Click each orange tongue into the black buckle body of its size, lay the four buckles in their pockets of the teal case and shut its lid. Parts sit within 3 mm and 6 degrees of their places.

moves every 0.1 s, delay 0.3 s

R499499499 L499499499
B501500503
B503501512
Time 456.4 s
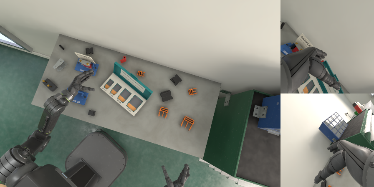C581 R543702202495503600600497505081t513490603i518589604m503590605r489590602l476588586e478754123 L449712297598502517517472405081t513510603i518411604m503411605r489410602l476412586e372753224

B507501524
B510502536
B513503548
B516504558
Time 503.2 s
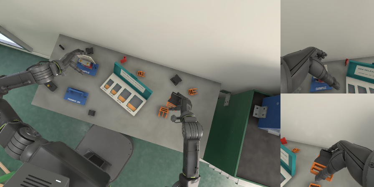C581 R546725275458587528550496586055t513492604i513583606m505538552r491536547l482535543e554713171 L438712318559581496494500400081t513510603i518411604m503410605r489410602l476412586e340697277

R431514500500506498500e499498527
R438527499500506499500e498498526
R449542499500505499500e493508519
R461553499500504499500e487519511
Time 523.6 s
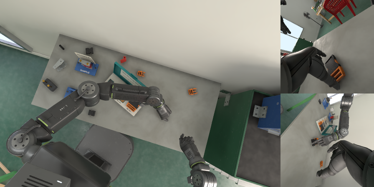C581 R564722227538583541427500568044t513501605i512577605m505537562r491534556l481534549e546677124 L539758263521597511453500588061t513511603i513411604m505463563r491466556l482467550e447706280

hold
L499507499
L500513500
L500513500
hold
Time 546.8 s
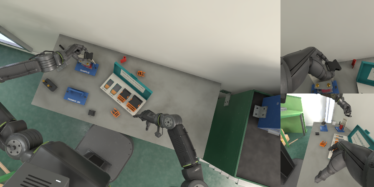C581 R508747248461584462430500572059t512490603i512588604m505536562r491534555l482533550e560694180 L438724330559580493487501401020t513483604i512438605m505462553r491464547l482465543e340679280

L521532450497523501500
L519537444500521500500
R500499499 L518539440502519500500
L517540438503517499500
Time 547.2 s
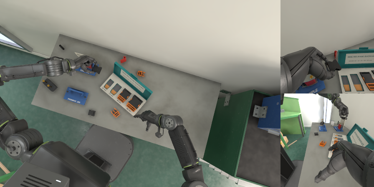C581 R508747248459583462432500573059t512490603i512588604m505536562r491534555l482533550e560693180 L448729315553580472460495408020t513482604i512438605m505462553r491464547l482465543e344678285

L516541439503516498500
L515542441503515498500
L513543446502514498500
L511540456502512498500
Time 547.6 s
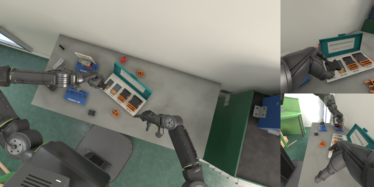C581 R508747248459583462432500573059t512490603i512588604m505536562r491534555l482533550e560693180 L453740299546581463443495418020t513482604i512438605m505462553r491464547l482465543e349681289

L507535471
L503526484
L500515493
Lt500490498i502510498l500500499
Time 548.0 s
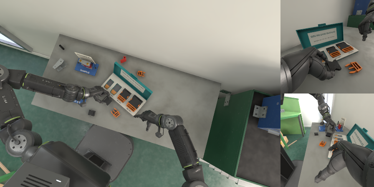C581 R508747248459583462432500573059t512490603i512588604m505536562r491534555l482533550e560693180 L458754281541581458430499429020t513482604i512438605m505462553r491464547l482465543e356690293

Lt499494499i501506499l501500500
Lt499493499i501508499m500501501r500500501l500500501
Lt499492499i501510499l500500501
L500501499500501500500t499490498i501512498r500499500
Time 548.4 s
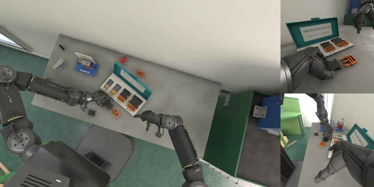C581 R508747248459583462432500573059t512490603i512588604m505536562r491534555l482533550e560693180 L459762275540581457427500432020t513482604i512438605m505462553r491464547l482465543e358695293

L502501496t500488498i502513498m500499499r500500499l500500499
L505502492500502500500t500486497i502514497
L509502488r500500499e513505506
L513501485
L515501483
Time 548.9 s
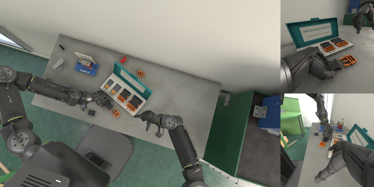C581 R508747248459583462432500573059t512490603i512588604m505536562r491534555l482533550e560693180 L460762275540581457426500433020t513482604i513438605m505462553r491464547l481465543e358695293

L515501482
L511501486
hold
hold
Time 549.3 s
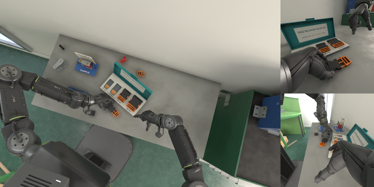C581 R508747248459583462432500573059t512490603i512588604m505536562r491534555l482533550e560693180 L464762270539581456425500434020t513482604i513438605m505462553r492464547l481465543e363697295

hold
hold
R489501504 Lt500493499i501507499
R476503509 Lt500499500i500501500
R460506516 Lt500501500i500499500
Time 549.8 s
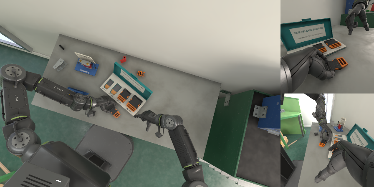C581 R508747248459583462432500573059t512490603i512588604m505536562r491534555l482533550e560693180 L466762268539581456425500434020t513482604i513438605m505462553r492464547l481465543e366699296

R449509521501501500500 L498499501500499500500t500502500i500499500
R441512524e487509543 L492495508500496500500t500502500i500498500
R439514525 L484489517500493500500t500503500i500497500
R441517523501501499500 L473480529500488500500t499508500i500493500m500501503r500501503l500501503
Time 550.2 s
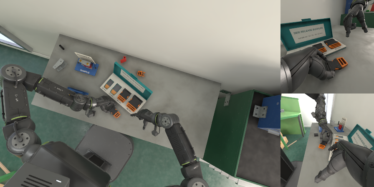C581 R502748250459583462432500573059t512490603i512588604m505536562r491534555l482533550e559694184 L466762268539581456425500434021t514483604i513437605m505462553r492464547l481465543e366699296

R447520521 L465473537500485500500m500502506
R458519516501502499500 L460467542500482500500m500502506r500502506l501502505
R469516511 L459464544500481500500m500500505r500500503l501500503
R482510506 L460463544500481500500m500500504r500500503l500500502
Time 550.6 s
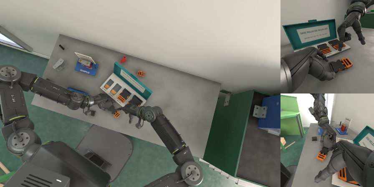C581 R483753259459583462432500573059t512490603i512588604m505536562r491534555l482533550e554698198 L462759273542581459430500429027t514487605i513433605m505462553r492464547l481465543e360696294

L460462544500481500500r500500502l500500501
L460462544500482500500l500500501
L460461544500481500500l500500501
L459462544500481500500r500500501
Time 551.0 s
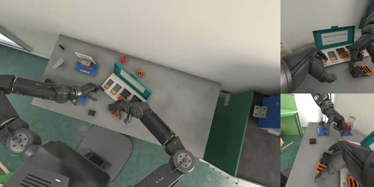C581 R471758263459583463433501574059t512490603i512588604m505536562r491534555l482533550e549701207 L449748287549581468446500416034t513492604i513429605m505464561r492465553l482466548e344687284

L459464545501481500500e479493466
Re500498501 L459465546501481500500l501500501e482497471
L460468545501481500500r500501501
L464472539500483500500
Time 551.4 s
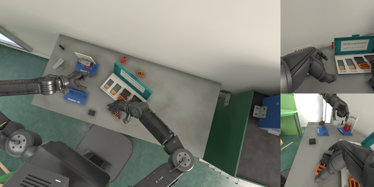C581 R471759264459584463433500575059t512490603i512588604m505536562r491534555l482533550e548702208 L436736303555581479465500406034t513493604i513429605m505464562r492466554l481467549e333681271

L470479531500486500500l500501501
L481487520500491500500
L490493510
hold
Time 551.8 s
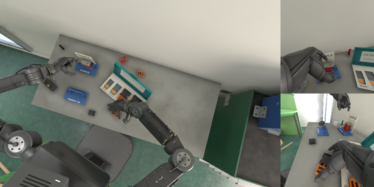C581 R471759264459584463433500575059t512490603i512588604m505536562r491534555l482533550e548701208 L422725318558581492486500401034t513493604i513429605m505464562r492466555l482467550e328680262

hold
hold
R500507498
R500513498500501501500
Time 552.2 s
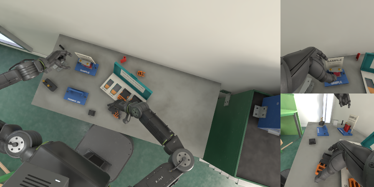C581 R471759264459584463433500575059t512490603i512588604m505536562r491534555l482533550e548701208 L417722324559581496493500400034t513493604i513429605m505464562r492467556l482468551e327679260

R500513498
hold
hold
hold
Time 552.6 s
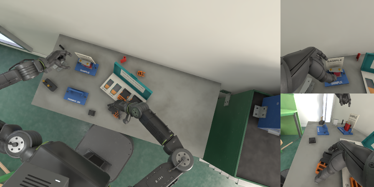C581 R471761264459583463434500575059t512490603i512588604m505536562r491534555l482533550e548702208 L417722324559581496494500400034t513493604i513429605m505464562r492467556l482468551e327679260

hold
R500500499t500505501i500495501
R501500499t500510501i500489501
Rt500513501i500488501
Rt500513500i501491499
Rt499507501i500496501
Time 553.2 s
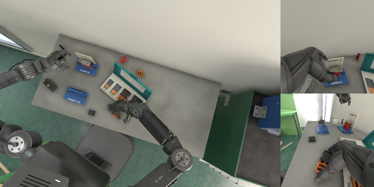C581 R471762264458583464434500575059t512490603i512588604m505536562r491534555l482533550e548704207 L417722324559581496493500400034t513493604i513429605m505464562r492467556l482468551e327679260

Rt500521500i501481500m500500498r500500498l501500498
Rt501536496i502465496m500500497
Rt501540493i503460493r500500498
Ri503460492m500500497r500500498l501500498
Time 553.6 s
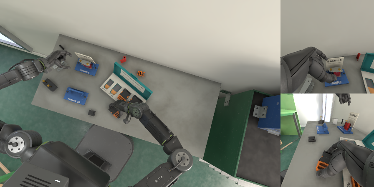C581 R471762264458583463434500575043t514501604i513577605m505536562r491534555l482533550e548704207 L417722324559581496493500400034t513493604i513429605m505464562r492467556l482468551e327679261

Rt501539492r500500498
Rm500500497r500500498l501500498
Rr500500498l500500498
hold
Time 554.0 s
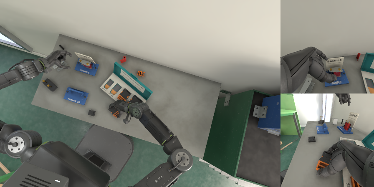C581 R471762264458583464434500575040t514504605i512576606m505536559r491534553l483533548e548704207 L417722324559581496493500400034t513493604i513429605m505464562r492467556l482468551e327679261

Ri505461492m500500498r500500498l500500498
hold
hold
Rt500538492m500501498r500501498l500501499
Ri502460491
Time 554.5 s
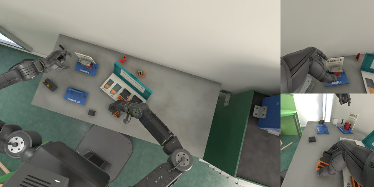C581 R471762264458583464434499575039t514504605i512576606m505536555r492534550l482533545e548704207 L417722324559581496493500400034t513493604i513429605m505464562r492467556l482468551e327679261

R500499499501501500500t500533495i501466495m500501498r500501498l500501499
R500494498501504500500t499523498i501476498m500500498r500501498l500501498
R501489499502509499500t498513500i500486500m500501498
R501483500502515498500t499513500m500501499r500501499l500501499
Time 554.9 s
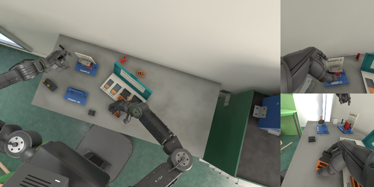C581 R471762264458583463434500575040t514504605i513576606m505537553r492535548l482534544e548704207 L417722324559581496493500400034t513493604i513429605m505464562r492467556l482468551e327679261

R502480504503519497500t501514500m500501500r500501500l500501500e511467498
R501481507503522497500i501486500m500500501e508466502
R501483511503523498500e504470505
R500486515503523498500m500500501l500500501e501484504
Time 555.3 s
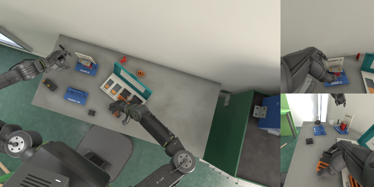C581 R471759264456585470443500582042t512502605i512576606m505538551r492536546l482535542e550701206 L417722324559581496493500400034t513493604i513429605m505464562r492467556l482468551e327679261

R500489518503523498500m500500501e499502501
R500491521503523498500
R501493523503524497500
R501493524502524497500
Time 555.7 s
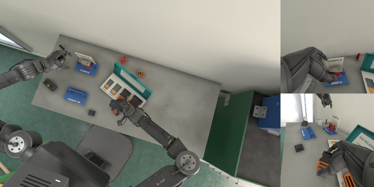C581 R471754269453587484465499594042t512502605i513576606m505538552r492536546l481535542e552691207 L417722324559581496493500400034t513493604i513429605m505464562r492467556l482468551e327679260

R501494524502524496500t502515500
R501494524502524496500
R501494524502524496500i500486500
R501494524502525496500
